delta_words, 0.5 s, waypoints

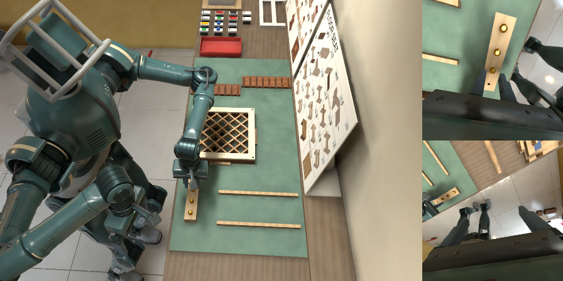R -209 869 408, 0 100 0, -30 0 -95, 110. L -90 1132 693, 0 100 1, -100 -1 6, 28. Base. Camera 2057, -2 79 62, 100 2 0

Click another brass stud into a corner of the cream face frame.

R right 0 L right 1 down 4 near 2 tipaway 0
